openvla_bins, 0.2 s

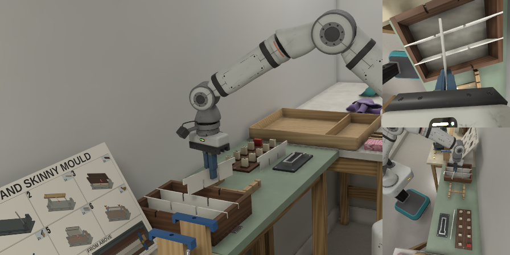R 57 129 1503, 9 96 28, -70 -14 70, 3. Camera 662, -8 -96 -27

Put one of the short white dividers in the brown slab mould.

116 135 111 126 107 122 0
